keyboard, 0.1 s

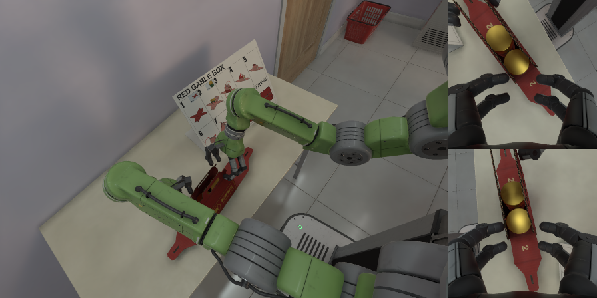R -75 658 322, -34 88 -33, -70 0 72, 52, tips 19 -34 133, 18 34 133, -18 34 134, -18 -34 133. L -174 651 208, 33 94 10, 28 0 -96, 39, tips 19 28 130, 18 -28 131, -18 -28 131, -18 28 131. Base. Camera 791, -9 85 52, 99 10 0

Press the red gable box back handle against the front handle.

R> a1 s1 q3 x1 L> x1
